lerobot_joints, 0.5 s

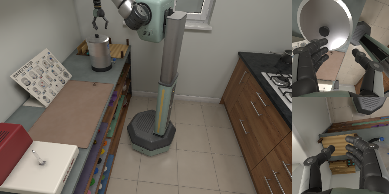R joints 143 66 -138 117 -84 18 27, 437 -404 1221, 0 -1 -100, -28 96 -1, 25, tips 0 -23 145, 23 21 147, 0 21 146, -23 20 146. L joints 132 0 -131 92 -48 43 -149, 530 -4 1237, -3 0 -100, -87 -48 3, 59, tips 0 39 145, 23 -38 146, 0 -38 147, -23 -38 146. Torso joints 919. Base. Camera -408 1148 1723, 30 -69 -66, -91 -42 3
{"right_j1.pos": 143.2, "right_j2.pos": 65.9, "right_j3.pos": -137.6, "right_j4.pos": 116.8, "right_j5.pos": -83.9, "right_j6.pos": 17.7, "right_j7.pos": 27.1, "right_grip.pos": 20, "right_thumb_x.pos": 0.0, "right_thumb_y.pos": -22.5, "right_thumb_z.pos": 144.9, "right_index_x.pos": 23.0, "right_index_y.pos": 20.8, "right_index_z.pos": 146.7, "right_middle_x.pos": 0.0, "right_middle_y.pos": 20.5, "right_middle_z.pos": 146.5, "right_ring_x.pos": -23.0, "right_ring_y.pos": 20.5, "right_ring_z.pos": 146.3, "left_j1.pos": 132.1, "left_j2.pos": 0.0, "left_j3.pos": -130.9, "left_j4.pos": 91.8, "left_j5.pos": -47.9, "left_j6.pos": 42.7, "left_j7.pos": -149.3, "left_grip.pos": 47, "left_thumb_x.pos": 0.0, "left_thumb_y.pos": 38.7, "left_thumb_z.pos": 144.8, "left_index_x.pos": 23.0, "left_index_y.pos": -38.1, "left_index_z.pos": 146.2, "left_middle_x.pos": 0.0, "left_middle_y.pos": -37.9, "left_middle_z.pos": 146.6, "left_ring_x.pos": -23.0, "left_ring_y.pos": -37.7, "left_ring_z.pos": 146.4, "t1.pos": 919.1, "forward.pos": 0.0, "left.pos": 0.0, "turn_left.pos": 0.0}

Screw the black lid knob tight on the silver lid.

{"right_j1.pos": 143.1, "right_j2.pos": 65.8, "right_j3.pos": -137.7, "right_j4.pos": 116.5, "right_j5.pos": -83.8, "right_j6.pos": 17.6, "right_j7.pos": 26.9, "right_grip.pos": 20, "right_thumb_x.pos": 0.0, "right_thumb_y.pos": -22.3, "right_thumb_z.pos": 145.0, "right_index_x.pos": 23.0, "right_index_y.pos": 20.6, "right_index_z.pos": 146.6, "right_middle_x.pos": 0.0, "right_middle_y.pos": 20.6, "right_middle_z.pos": 146.3, "right_ring_x.pos": -23.0, "right_ring_y.pos": 20.8, "right_ring_z.pos": 146.4, "left_j1.pos": 135.9, "left_j2.pos": 4.9, "left_j3.pos": -124.0, "left_j4.pos": 106.1, "left_j5.pos": -49.1, "left_j6.pos": 38.6, "left_j7.pos": -140.3, "left_grip.pos": 55, "left_thumb_x.pos": 0.0, "left_thumb_y.pos": 44.6, "left_thumb_z.pos": 144.7, "left_index_x.pos": 23.0, "left_index_y.pos": -43.2, "left_index_z.pos": 146.1, "left_middle_x.pos": 0.0, "left_middle_y.pos": -42.5, "left_middle_z.pos": 146.5, "left_ring_x.pos": -23.0, "left_ring_y.pos": -43.3, "left_ring_z.pos": 146.3, "t1.pos": 919.1, "forward.pos": -0.1, "left.pos": 0.1, "turn_left.pos": 0.0}
